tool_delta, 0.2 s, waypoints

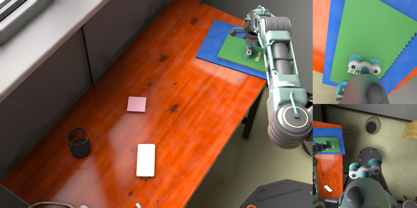R 720 1000 1142, -1 100 0, 99 1 -17, 40. L 382 1394 1266, 1 100 0, 29 0 96, 0. Camera 1414, -1 81 58, 100 1 0

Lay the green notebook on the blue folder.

R500500500 L500500503499500499540
